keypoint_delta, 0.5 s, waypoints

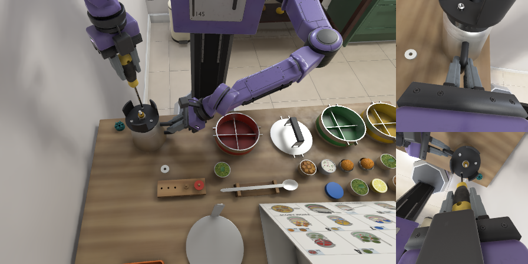R -172 385 401, 1 100 0, -78 0 -63, 33. L -82 613 373, -77 64 -4, -6 0 100, 14. Base. Camera 674, 1 87 50, 100 -1 0

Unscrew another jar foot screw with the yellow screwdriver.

R500506500478501462521500537 L501500500499500486498500514 B500500500
